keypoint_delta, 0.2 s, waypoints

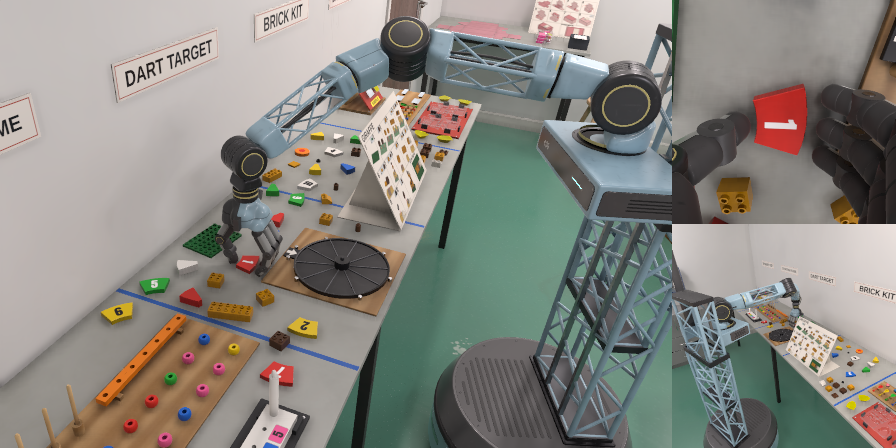R -169 808 1107, 1 100 -1, 97 -2 -24, 57, tips 0 -41 176, 30 39 178, 0 39 178, -30 39 178. Base. Camera 826, 3 53 85, 100 -6 0

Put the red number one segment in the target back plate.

R500500500513500497487501504t500508500i500492500m500492500r500492500 B500500500
